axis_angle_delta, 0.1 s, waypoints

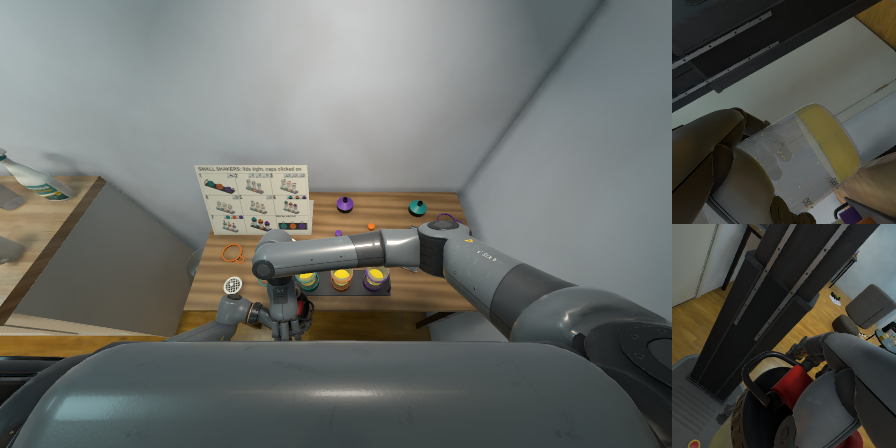R 242 115 997, 0 -2 -100, -100 -5 0, 96, tips 18 -28 114, 30 115 118, 6 116 119, -19 116 116. L 256 106 879, 46 -86 -23, 89 45 7, 50, tips 21 -10 122, 27 -81 123, 6 -72 127, -15 -76 121. Base. Head 0 58. Camera 119 0 1655, 53 0 -85, 0 -100 0

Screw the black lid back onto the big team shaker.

right position: 0.2 0.5 0.0; rotation: 0.26 0.00 0.97 4.6; thumb: -0.1 0.3 0.2; index: 0.0 0.0 0.0; middle: 0.0 0.0 0.0; ring: 0.0 -0.1 0.0
left position: 0.0 0.0 0.0; rotation: 0.97 0.23 -0.02 0.6; gripper: 3.6; thumb: 0.0 -4.4 -1.0; index: -0.2 2.0 -0.2; middle: 0.0 2.8 -0.9; ring: 0.0 0.5 -0.1
base: 0.0 0.0 0.0
head: -0.6 -0.2
